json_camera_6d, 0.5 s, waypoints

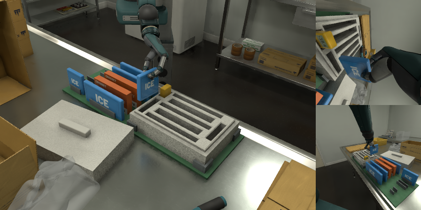R -30 -108 1022, -43 90 -6, 77 33 -54, 12, tips 15 32 124, 21 59 126, 4 59 125. Base. Camera 745, 2 -80 -60
{"arm": {"position": [-0.030, -0.108, 1.022], "rotation": [0.472, 0.279, 0.836, 0.772, 0.328, -0.545], "gripper": 0.012, "thumb": [0.015, 0.032, 0.124], "index": [0.021, 0.059, 0.126], "middle": [0.004, 0.059, 0.125]}, "base": [0.000, 0.000, 0.000]}

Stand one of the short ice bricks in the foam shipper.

{"arm": {"position": [-0.030, -0.084, 1.052], "rotation": [0.486, 0.361, 0.796, 0.772, 0.249, -0.584], "gripper": 0.000, "thumb": [0.017, 0.054, 0.116], "index": [0.020, 0.043, 0.119], "middle": [0.004, 0.052, 0.121]}, "base": [0.000, 0.000, 0.000]}
